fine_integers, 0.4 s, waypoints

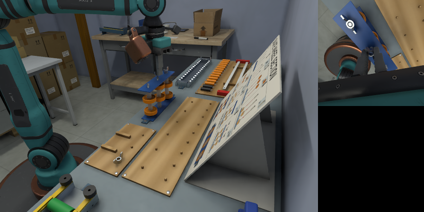R 544 217 146, 0 0 -100, 91 -41 0, 14. Camera 869 -404 397, -41 77 -49, 90 43 -6
54420,21673,14643,26408,16984,37,1385

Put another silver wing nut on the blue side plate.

54407,21571,13626,26383,17065,93,714
